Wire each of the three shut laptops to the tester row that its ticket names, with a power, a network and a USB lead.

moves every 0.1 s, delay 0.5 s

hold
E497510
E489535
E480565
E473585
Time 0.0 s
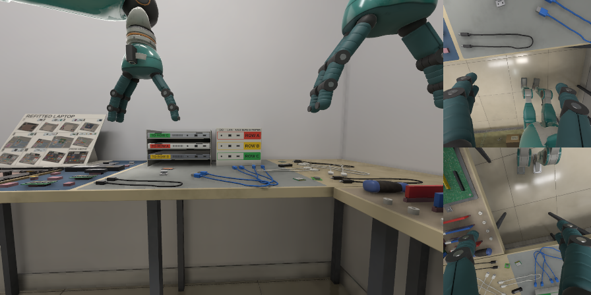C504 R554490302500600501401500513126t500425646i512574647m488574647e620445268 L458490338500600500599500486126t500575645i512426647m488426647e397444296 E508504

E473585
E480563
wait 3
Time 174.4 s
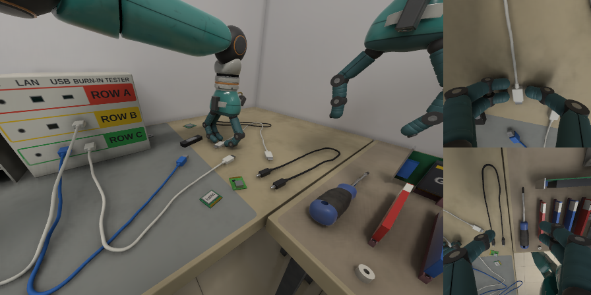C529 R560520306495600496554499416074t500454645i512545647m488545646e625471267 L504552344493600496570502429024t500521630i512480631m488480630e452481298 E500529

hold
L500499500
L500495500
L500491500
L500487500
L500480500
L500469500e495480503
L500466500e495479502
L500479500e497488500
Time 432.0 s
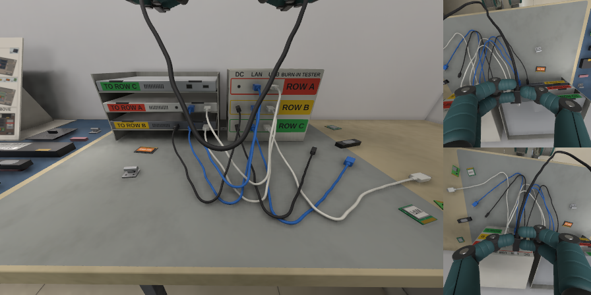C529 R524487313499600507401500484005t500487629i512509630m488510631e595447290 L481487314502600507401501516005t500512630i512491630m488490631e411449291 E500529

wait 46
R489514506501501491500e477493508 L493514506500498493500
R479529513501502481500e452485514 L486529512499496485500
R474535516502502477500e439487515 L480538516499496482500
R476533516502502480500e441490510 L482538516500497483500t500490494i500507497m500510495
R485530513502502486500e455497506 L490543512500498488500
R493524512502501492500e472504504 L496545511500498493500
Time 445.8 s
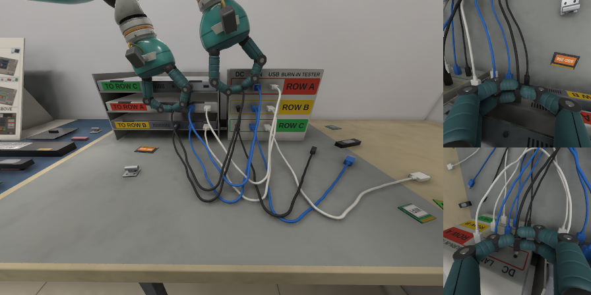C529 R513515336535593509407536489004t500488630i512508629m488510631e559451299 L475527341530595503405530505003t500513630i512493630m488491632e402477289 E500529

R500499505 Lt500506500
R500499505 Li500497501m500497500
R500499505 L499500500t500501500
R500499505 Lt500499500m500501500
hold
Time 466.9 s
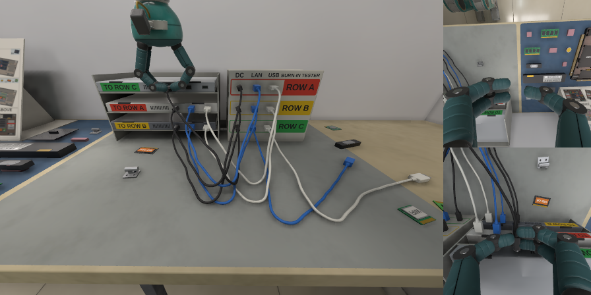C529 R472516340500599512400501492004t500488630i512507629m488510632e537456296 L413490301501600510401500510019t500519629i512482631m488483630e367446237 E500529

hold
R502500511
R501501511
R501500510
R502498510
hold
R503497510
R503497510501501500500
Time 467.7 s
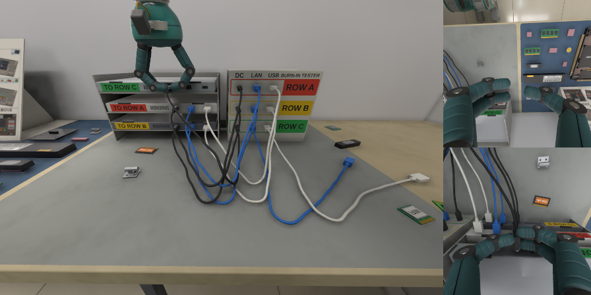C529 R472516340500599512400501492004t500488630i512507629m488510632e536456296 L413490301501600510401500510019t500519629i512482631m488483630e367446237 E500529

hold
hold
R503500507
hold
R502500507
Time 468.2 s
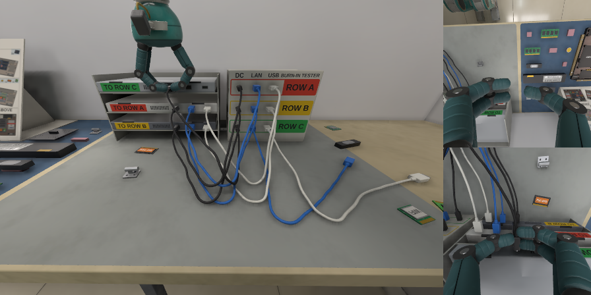C529 R472516341500599512400501492004t500488630i512507629m488510632e536456296 L413490301501600510401500510019t500519629i512482631m488483630e367446237 E500529

hold
hold
hold
R503500508
R503500509
hold
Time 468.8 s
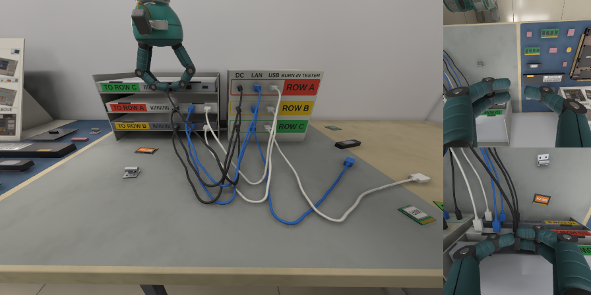C529 R472516341500599512400501493004t500488630i512507629m488510632e536456296 L413491301501600510401500510019t500519629i512482631m488483630e367446237 E500529

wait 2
R502501505t500519486i500487493m500482488
R502502501t500510492i500496497m500492493
Rt500498499i500506501m500503498
R502501501t500494500i500510501m500508498
Rt500493500i500510502m500508499
R501499500t500494501m500507500
R500494499t500498500i500503501m500503500
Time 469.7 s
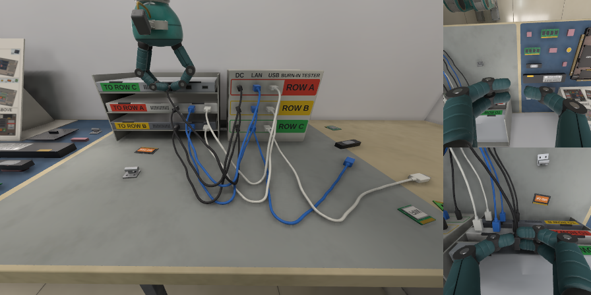C529 R472516341500599512400501493004t500488630i512508629m488510632e536456295 L413491301501600510401500510019t500519629i512482631m488483630e367446237 E500529

R499488497i500500501m500500501
R499484493i500499500m500499500
R501482489e506485500
R505477481500501500500m500499500
R511474473499503500500
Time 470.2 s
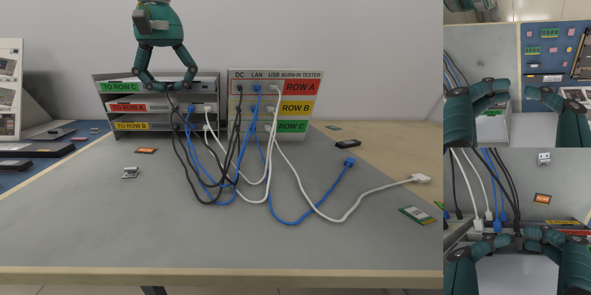C529 R473516341500599513400501493020t500481630i512518630m488518630e537456295 L413491301501600510401500510019t500519629i512482631m488483630e367446237 E500529

R525479473499506500500
R539487476499510500500
R549493479498512500500e552488501
R553494481498512500500e554488497
R553495481498513500500e552491494
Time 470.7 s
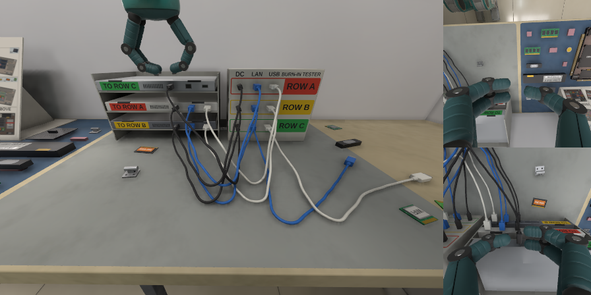C529 R474505334500599513400501494019t500481629i512517631m488518631e541449295 L413490301501600510401500510019t500519629i512482631m488483630e368446237 E500529

R553496481498513500500e552492490
R554494481498513500500
R554496481498513500500
R552495481498513500500
R550495482498512500500
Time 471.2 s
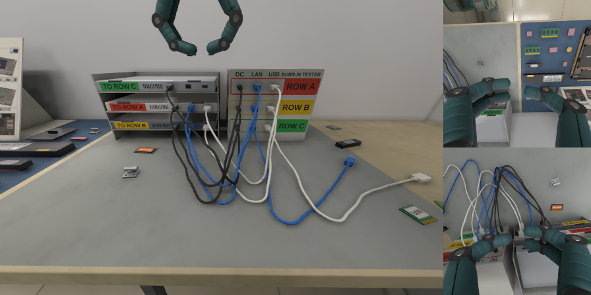C529 R496499322502599511401500513019t500481629i512517631m488517631e565441296 L413490301501600509401500510019t500519629i512482631m488483630e367445237 E500529

R541496485499510500500
R530497489499507499500
R515499494499504499500e511495490
Re503495496
R500500501
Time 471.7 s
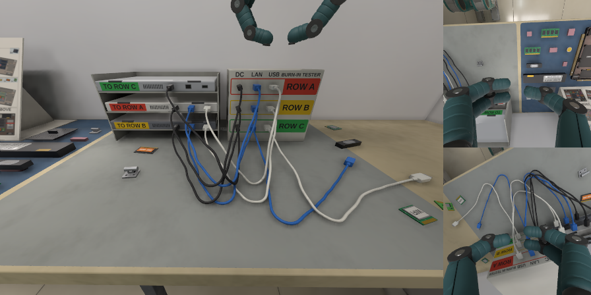C529 R525497312503600508407500536019t500481629i512517631m488517631e592439288 L413490301501600510401500510019t500519629i512482631m488483630e367446237 E500529

hold
R503503500500501500500t500496500i500504500m500504500
R519511499500508500500
R536522498500515500500
R545528497500519501500
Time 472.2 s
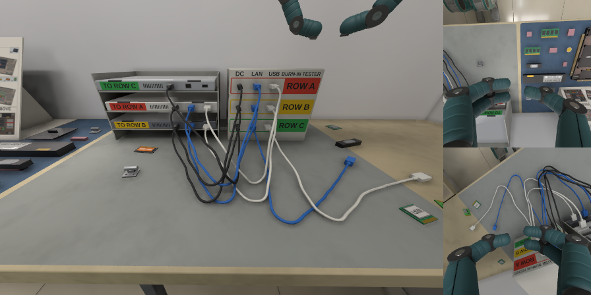C529 R535496308504600507410500544019t500481629i512517631m488517631e604437280 L413490301501600510401500510019t500519629i512482631m488483630e368446237 E500529

R546529497500519501500
R544528497500519500500
R545528497500520500500
R544528497501519500500
R544528497500519500500
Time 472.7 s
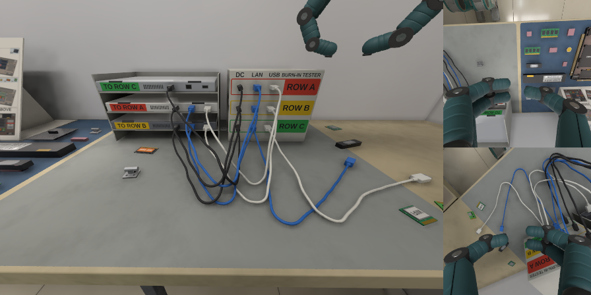C529 R546502307505600507418500557026t500478629i512521631m488521631e610440277 L413491301501600510401500510019t500519629i512482631m488483630e368446237 E500529

R545528497500519500500
R544529498500518500500
R539533498501514500500
R534535498501510500500e508505485
R526530498500506500500e504503492
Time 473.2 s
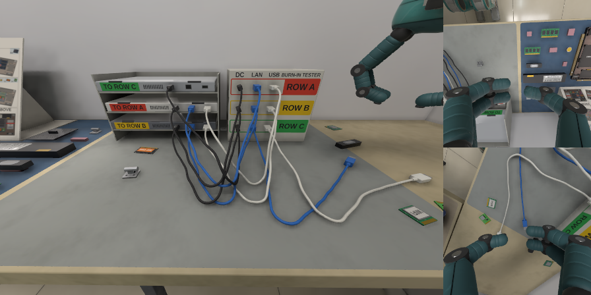C529 R570518306506600505443499582027t500477629i512521631m488521631e626447262 L413491301501600510401500510019t500519629i512482631m488483630e367446237 E500529

R517522499500503500500
R508512499
R502504500
hold
hold
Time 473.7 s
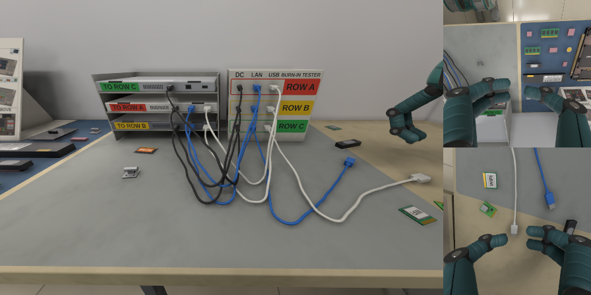C529 R591535305506600504467499594027t500477629i512521631m488521631e633451250 L413491301501600510401500510019t500519629i512482631m488483630e367446237 E500529

R500500500
hold
R500504500
R501512500500499500500
R501517500
R501517500
R501515500
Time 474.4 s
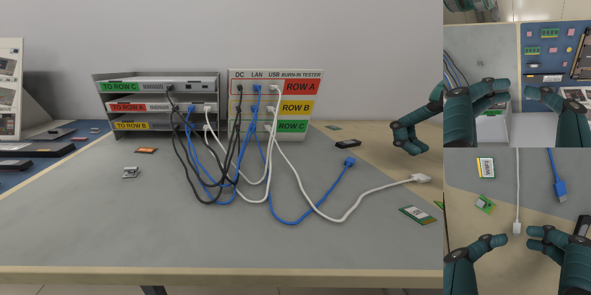C529 R594539304506600504468499595027t500477629i512521631m488521631e634452249 L413490301501600510401500510019t500519629i512482631m488483630e367446237 E500529

R501513500
R500511500
R500510500
R500509500
R500506500
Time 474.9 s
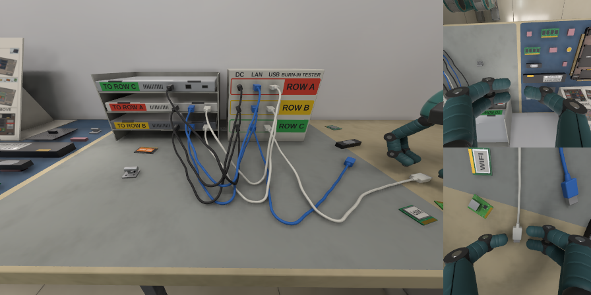C529 R594546304506600504467499594027t500477629i512521631m488521631e634454251 L413490301501600510401500510019t500519629i512482631m488483630e367446237 E500529

R500504500
hold
Ri500501501
R500502499500499500500
hold
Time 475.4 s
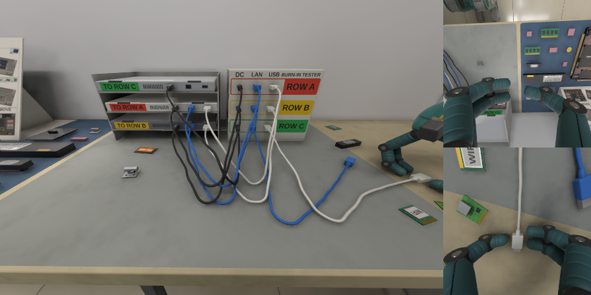C529 R594551305506600504467499594027t500477629i512521630m488521631e633456253 L413490301501600510401500510019t500519629i512482631m488483630e367446237 E500529

Rt500500501i500502502
Rt500505501i500496502m500495500
Ri500496501
Rm500495500
Rt500503500i500496501m500495500
Ri500496501m500495500
Rt500502500i500496501m500495500
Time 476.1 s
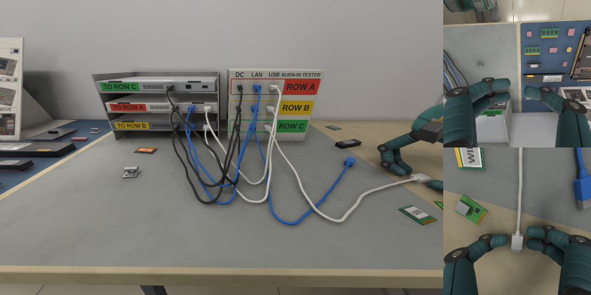C529 R594552305506600504467498594026t500478629i512521630m488521631e634456253 L413491301501600510401500510019t500519629i512482631m488483630e367446237 E500529

Rt500500501i500496501m500499500
Rt500498500i500496500
Ri500496500
Ri500496500
Ri500496501
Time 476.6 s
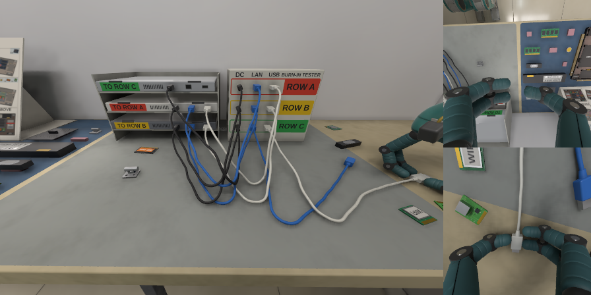C529 R594552305506600504467498594014t500483629i512515630m488514631e634456253 L413491301501600510401500510019t500519629i512482631m488483630e368446237 E500529

Rt500501501i500501501
Rt500505498i500498499m500496498
Rt500510496i500495497m500492496
Rt500512494i500492496m500490495
Rm500490495
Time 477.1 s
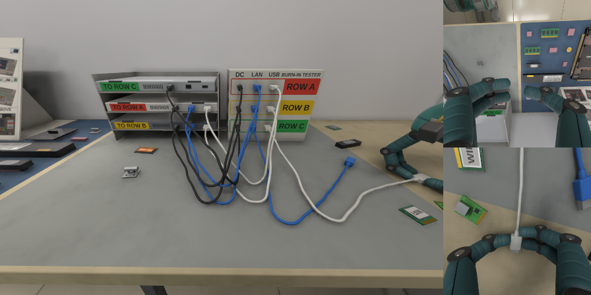C529 R594552305506600504467498594013t500482629i512510630m488514631e634456253 L413491301501600510401500510019t500519629i512482631m488483630e368446237 E500529

hold
Rt500511494
hold
hold
R500495500
